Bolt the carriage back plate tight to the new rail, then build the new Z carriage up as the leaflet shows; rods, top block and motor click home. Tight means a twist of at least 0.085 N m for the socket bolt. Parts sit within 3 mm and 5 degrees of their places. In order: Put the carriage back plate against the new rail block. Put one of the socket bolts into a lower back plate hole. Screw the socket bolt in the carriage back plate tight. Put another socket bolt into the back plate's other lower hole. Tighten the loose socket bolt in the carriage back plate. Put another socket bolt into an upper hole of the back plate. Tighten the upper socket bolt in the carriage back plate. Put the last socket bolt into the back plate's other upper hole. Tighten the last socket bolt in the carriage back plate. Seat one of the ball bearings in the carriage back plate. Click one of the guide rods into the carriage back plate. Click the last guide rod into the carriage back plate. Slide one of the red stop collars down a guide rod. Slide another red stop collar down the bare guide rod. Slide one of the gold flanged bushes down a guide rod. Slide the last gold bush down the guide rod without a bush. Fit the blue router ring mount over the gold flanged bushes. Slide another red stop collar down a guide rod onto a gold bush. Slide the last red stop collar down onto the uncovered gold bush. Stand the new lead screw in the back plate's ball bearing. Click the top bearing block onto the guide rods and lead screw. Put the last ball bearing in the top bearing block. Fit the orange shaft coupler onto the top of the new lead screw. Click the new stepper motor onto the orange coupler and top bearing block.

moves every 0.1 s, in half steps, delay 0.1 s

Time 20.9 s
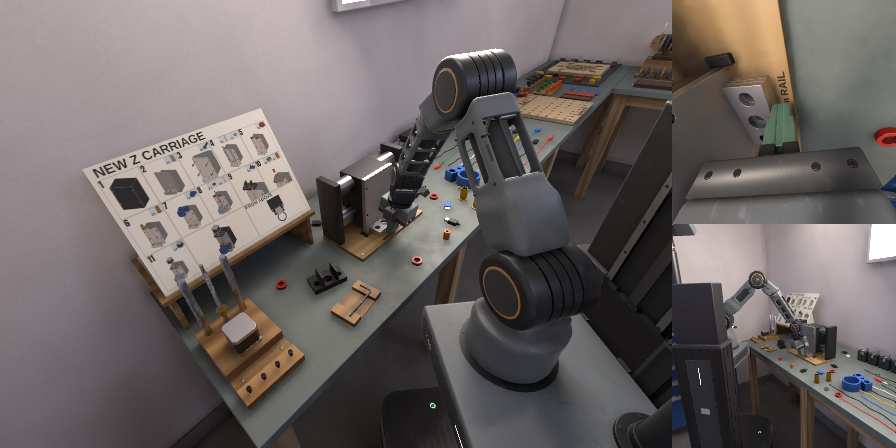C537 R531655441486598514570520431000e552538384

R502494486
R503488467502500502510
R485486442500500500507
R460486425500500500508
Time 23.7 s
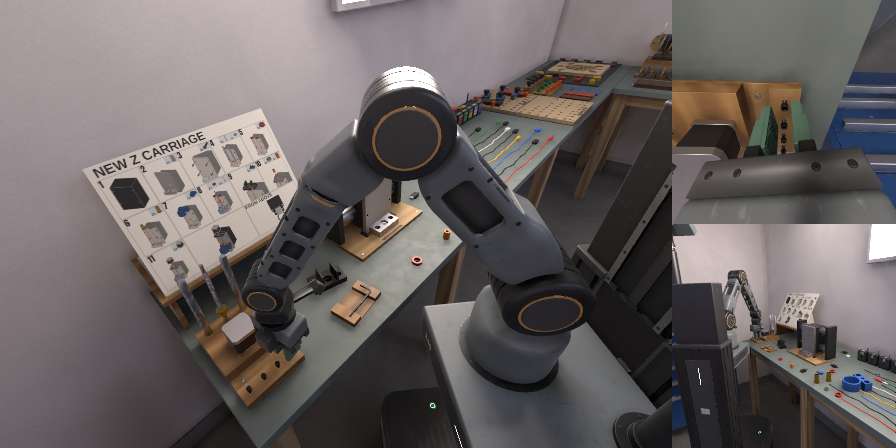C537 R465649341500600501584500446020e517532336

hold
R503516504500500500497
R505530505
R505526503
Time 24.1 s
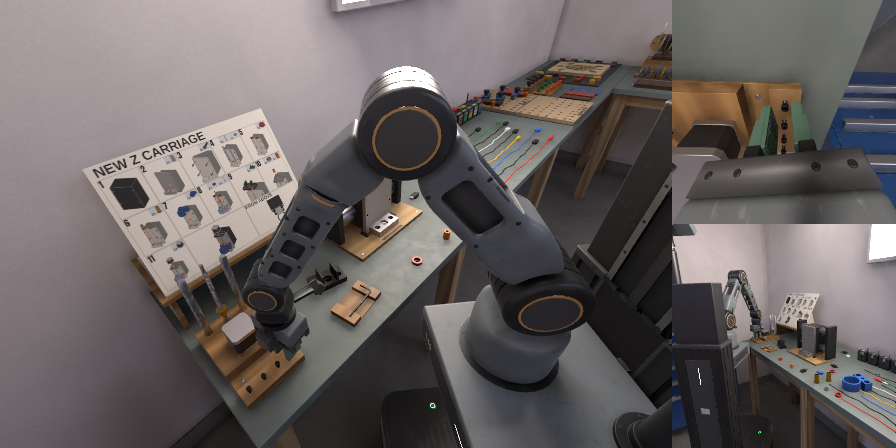C537 R466651342500600500584500446020e515534336

hold
hold
R500500500500500500483
hold
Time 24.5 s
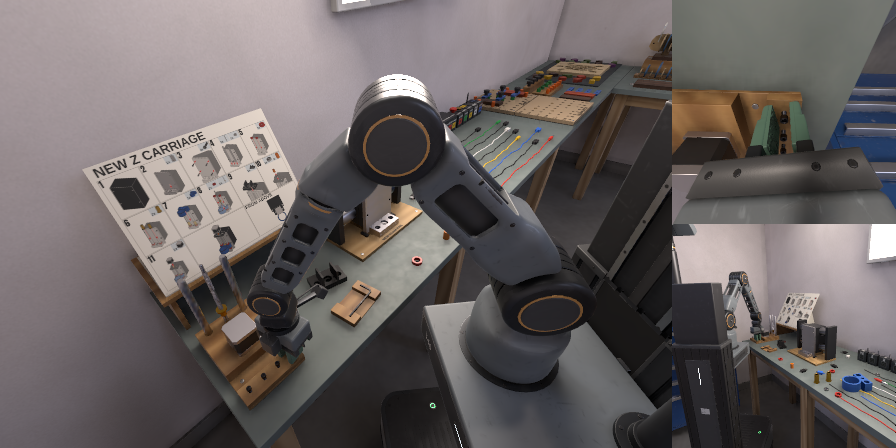C537 R466654342500600500584500446013e515534336

hold
hold
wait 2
R498474500500500502500
R495450505501498504500
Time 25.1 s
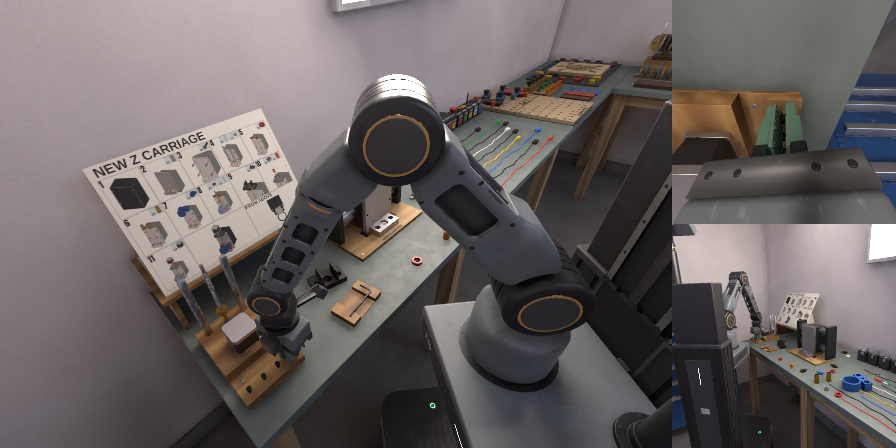C537 R466654342500600500584500446009e515534336

R497442519504492514500
R502450538507486521500
R520462562512480526500
R539472581516478526500
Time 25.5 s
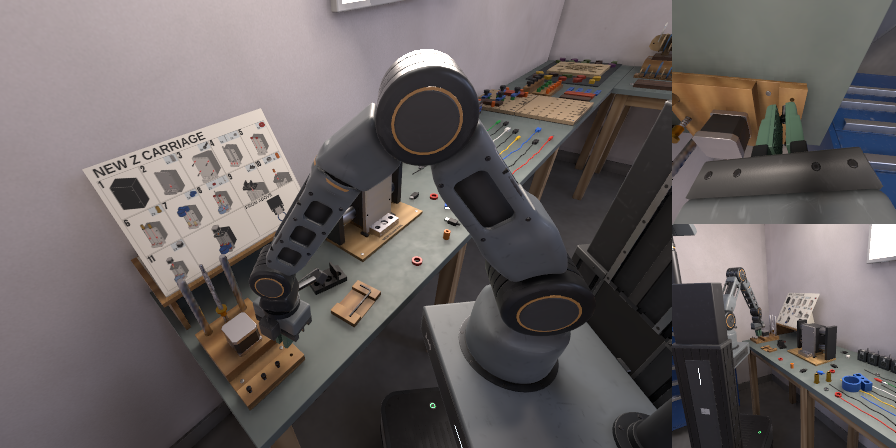C537 R466642348488599504587512452009e527526338

R549482594520478523500
R552488599524478523500
R547492606526480522500
R543494611527484520500
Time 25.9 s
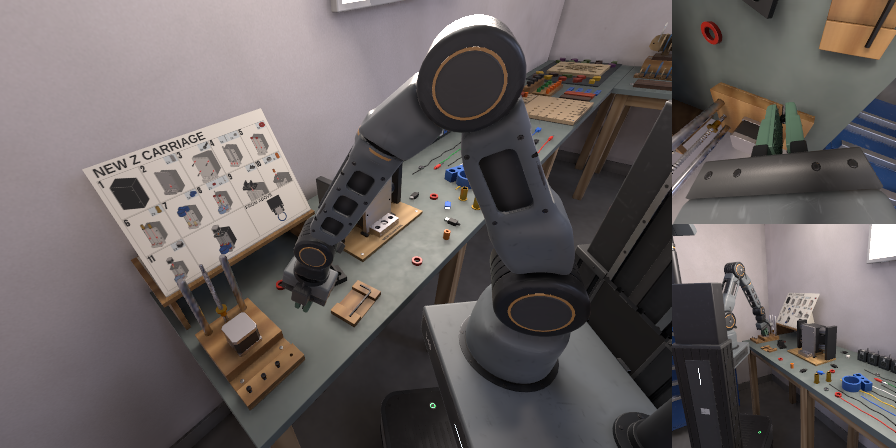C537 R475639365472595513590531468009e535522341

R538496614529486518500
R538494616529486518500
R542490617533486517500
R547486612535488515500
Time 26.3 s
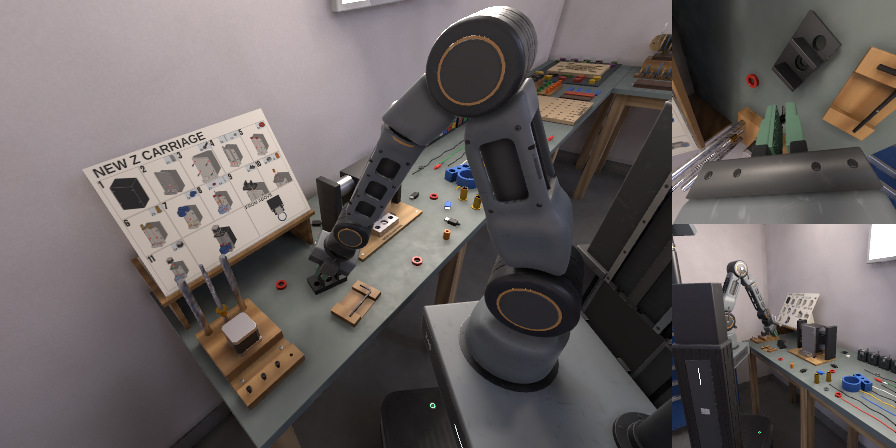C537 R484638390455584528586550489009e541522351

R554482605536490513500
R563478598538492512500
R570476590538494510500
R574474584538496508500
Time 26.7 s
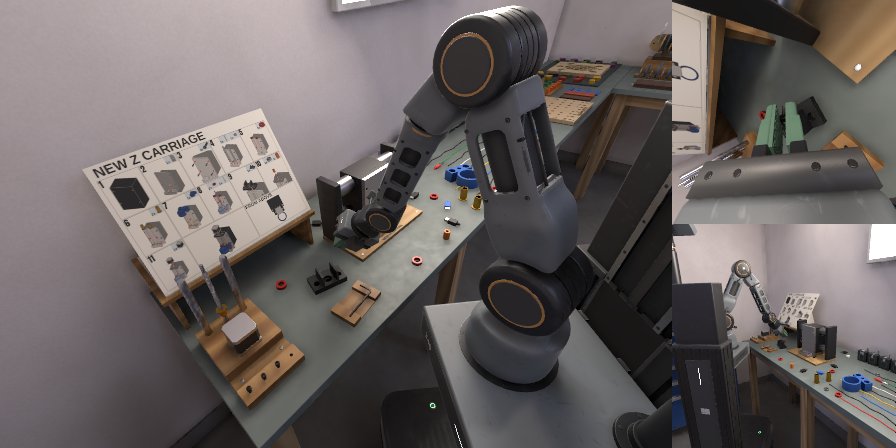C537 R495634409445572543581558507009e546523357

R577472579539496506500
R581472577541498504500
R584476572541500502500
R588480570539502502500
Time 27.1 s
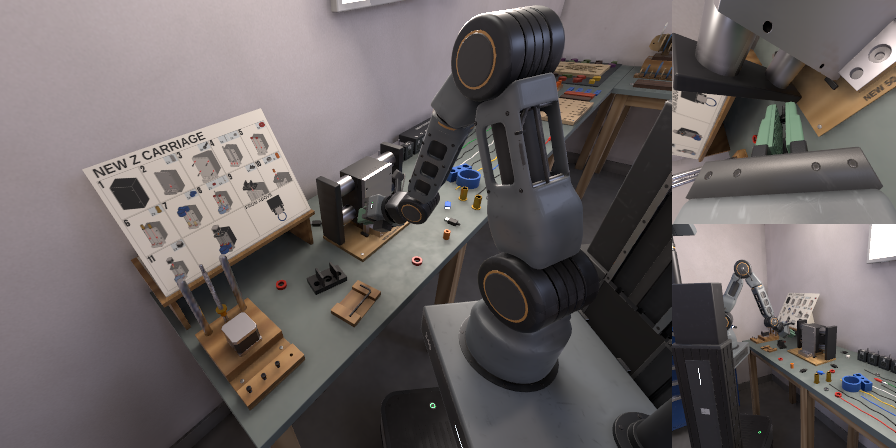C537 R513628428440552561578556529009e555524366

R587486568538502500500
R585494564540500498500
R578508561540498496500
R567524556538496496500
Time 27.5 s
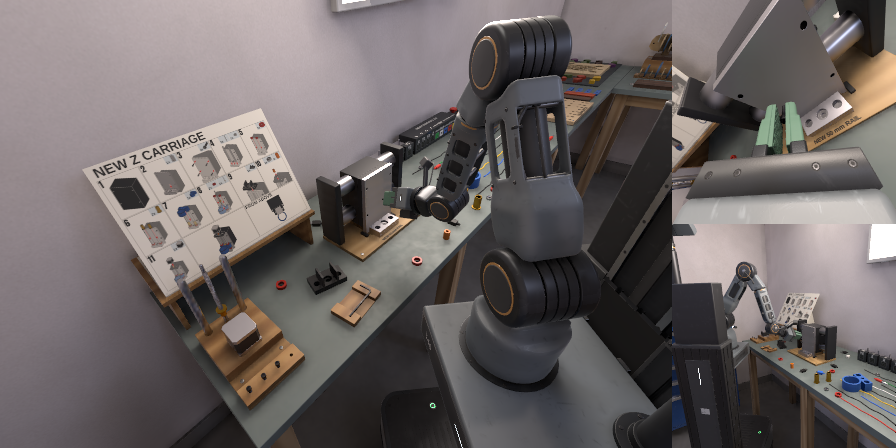C537 R529625440440536572578547542009e562528374

R548536549538492498500
R528546540538490498500
R511548531536486499500
R495546523534484499500
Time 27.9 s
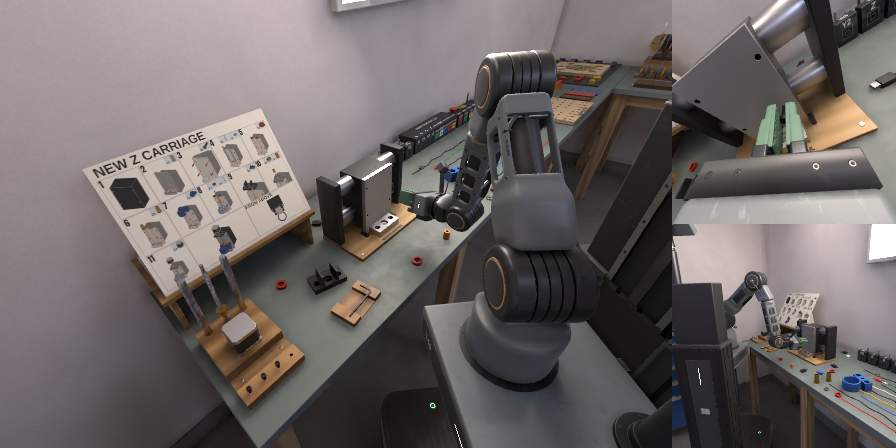C537 R540633451436513576575529559009e571547393

R483534519526486500500
R478522514518490501500
R485508506
R494502503
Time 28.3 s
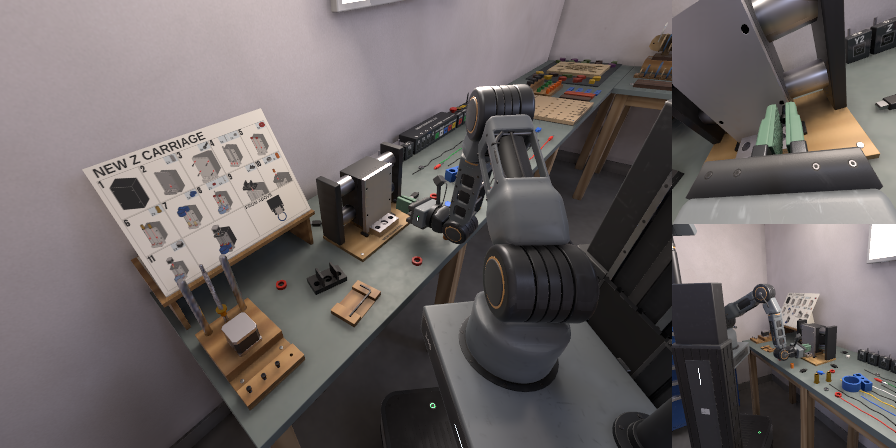C537 R537639455429501571570518569009e571556399

R498498500500500500500
R500500500
R500500500
R496498503
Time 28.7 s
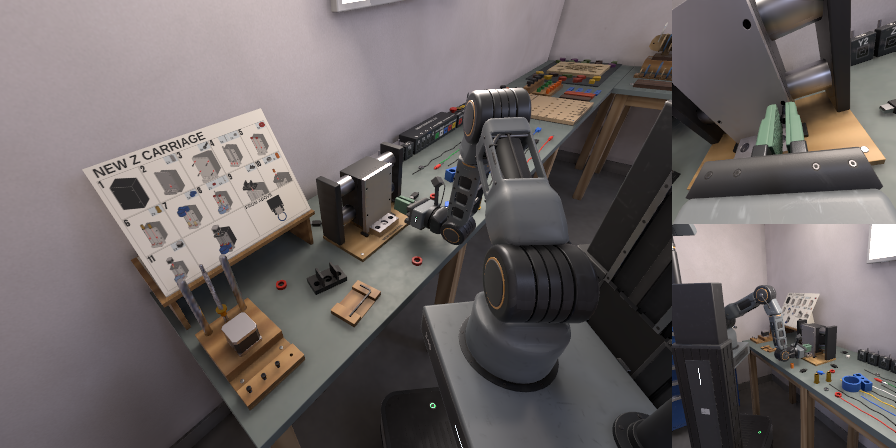C537 R537640455429500570569517570009e571557400

R491498505
R489498506
R491500507
R493500509
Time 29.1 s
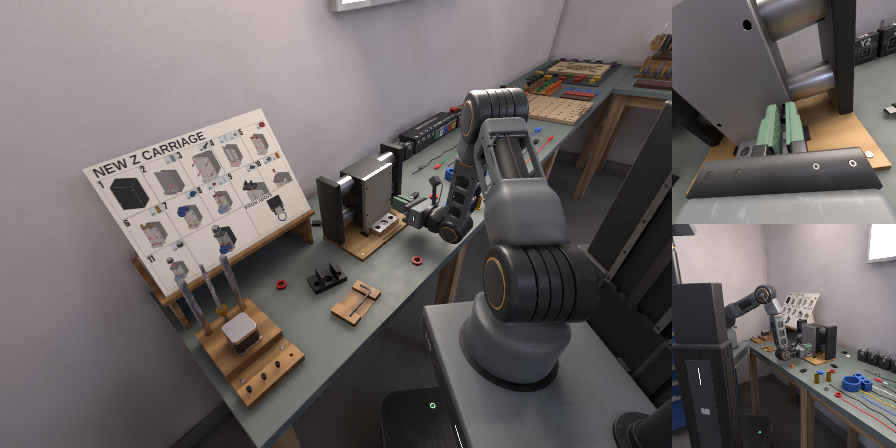C537 R535639456429500570569517570009e570557400

R493500509
R491500507
R491500507
R491500507
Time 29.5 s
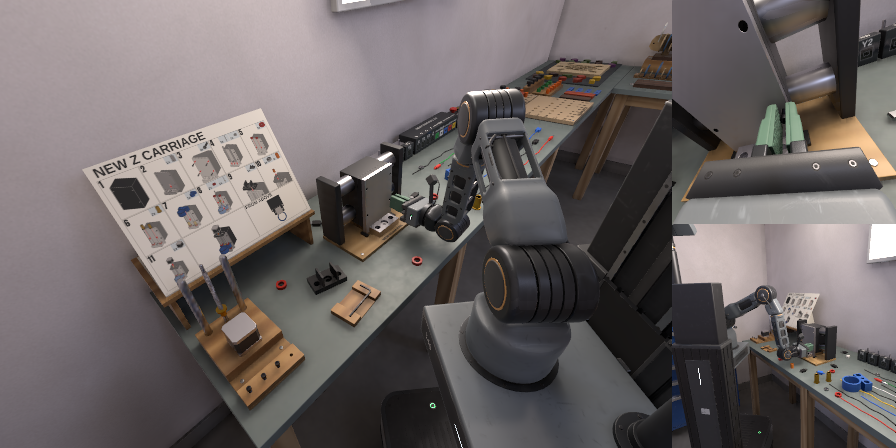C537 R533640458429500570569517570009e568558400

R491500507
R493500507
R495500505
hold
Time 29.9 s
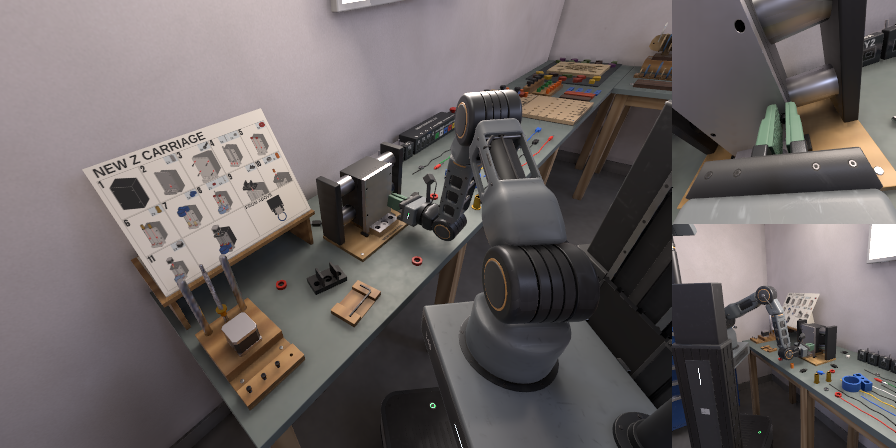C537 R532640459429500570569517570009e567558400

hold
R496500503489500510500
R496500503475500524500
R496502503454500543500
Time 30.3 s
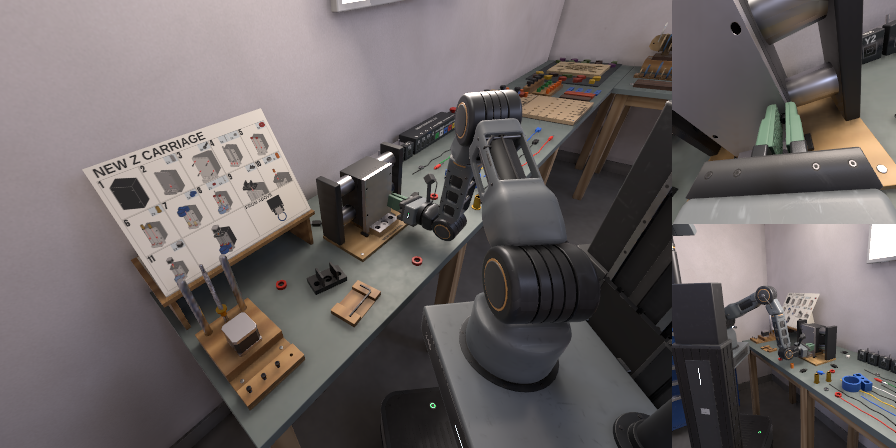C537 R532640459429500571568528568009e567558400

R496502503435500563500
R496502503426498572500
R494500503424498572500
R494500503424500572500
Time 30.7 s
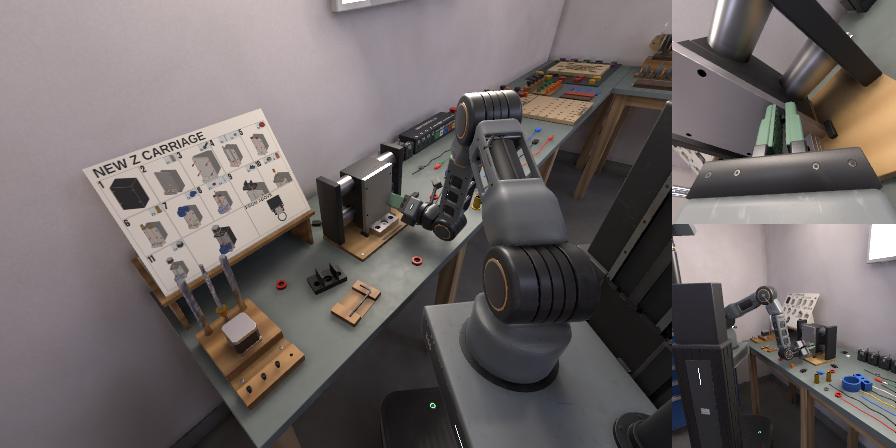C537 R532640459429500570539583539009e567558400

R494500503422500575500
R494500503422500575500
R496500503428498570510
R496500501451498548506
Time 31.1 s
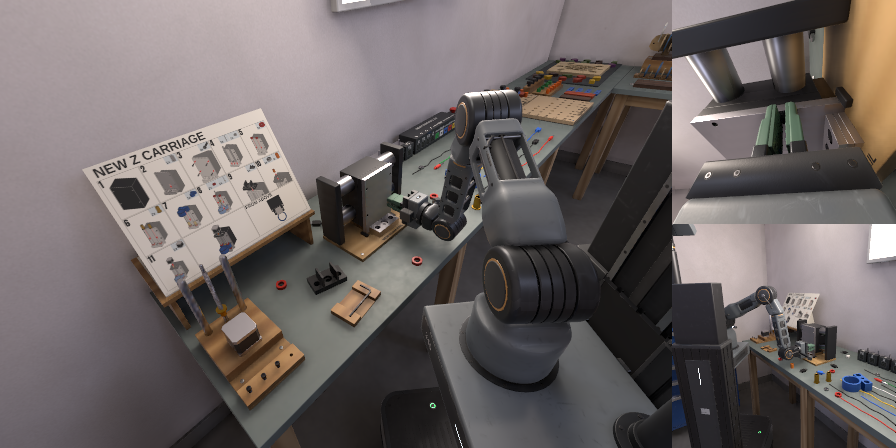C537 R532640459429501570489599488009e567558400

R498500500481500519500
R500500500525500476500
R502500498560500440500
R500500498577500423500
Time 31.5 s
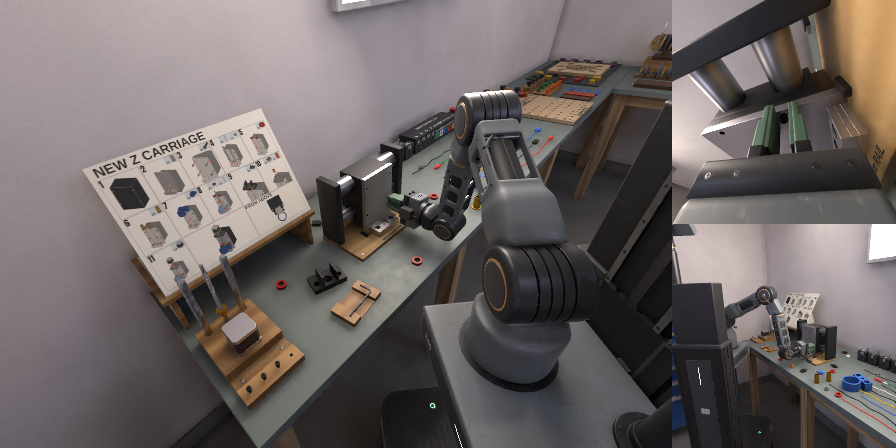C537 R532640459429501570501600499015e567558400

R500500500581500421500
R500500500583500421500
R500500500583500421500
R500500500583500421500
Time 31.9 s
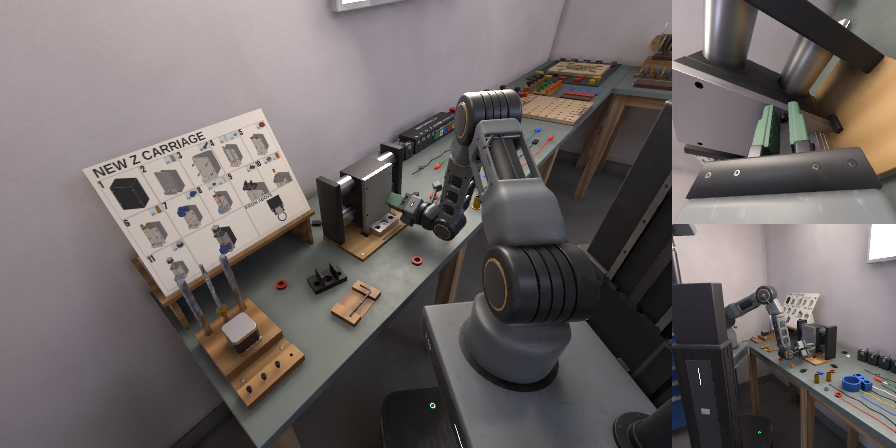C537 R532640459429501570552567552015e567558400

R500500500578500425485
R500500500553500449500
R500500500519500481500
R500500500475500524500
